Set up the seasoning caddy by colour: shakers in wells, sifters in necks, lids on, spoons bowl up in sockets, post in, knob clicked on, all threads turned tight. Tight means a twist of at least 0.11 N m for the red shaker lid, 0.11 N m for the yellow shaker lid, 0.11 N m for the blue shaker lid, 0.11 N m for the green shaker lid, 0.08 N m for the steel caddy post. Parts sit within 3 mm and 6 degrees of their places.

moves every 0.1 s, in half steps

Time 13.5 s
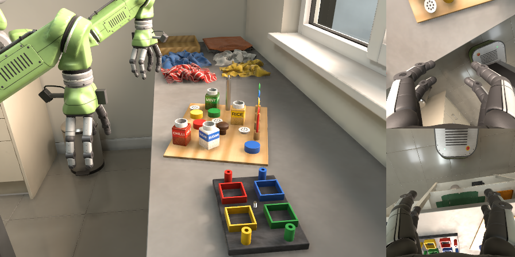C527 R437594410500600500503500600126t518426647i518574647m482574647r482426647e370559384 L454588537500600499452499412076t518549648i518458647m482458647r482542647e394553497

L433484613502536499500
L416486602504534499500
L399486587504532499500
L392488575502530499500
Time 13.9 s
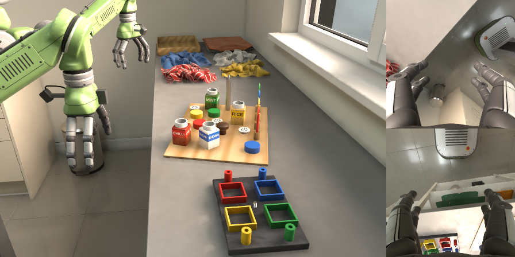C527 R438594410500600500503500600126t518426647i518574647m482574647r482426647e370559384 L435585559501600500432500427089t518553647i518448647m482448647r482552647e388551505

L392490569500528500500
L405492561501524502500
L421492553502518501500
L444494538502510501500
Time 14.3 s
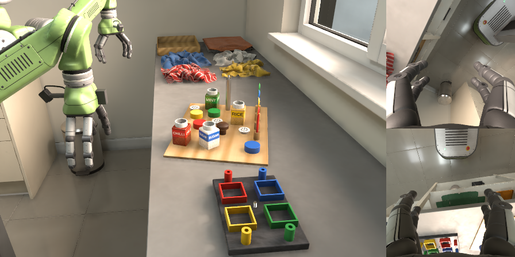C527 R437594410500600500503500600126t518426647i518574647m482574647r482426647e371559384 L416584572501600500421500438089t518553647i518448647m482447647r482552647e381549509

L461496523501506502500
L478496510501504502500
L490496503
hold
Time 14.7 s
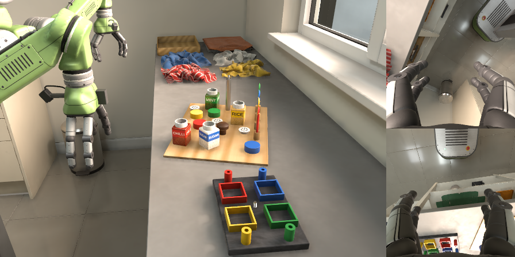C527 R438594410500600500503500600126t518426647i518574647m482574647r482426647e370559384 L413584574500600500420500440089t518553647i518448647m482447647r482552647e380549510

hold
hold
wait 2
L496496495
hold
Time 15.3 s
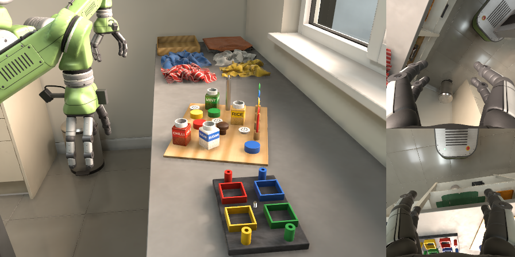C527 R438594410500600500503500600126t518426647i518574647m482574647r482426647e371559384 L412583574500600500420500440089t518553647i518448647m482447647r482552647e380549510

hold
hold
hold
L498498499 B501500497
B502500489
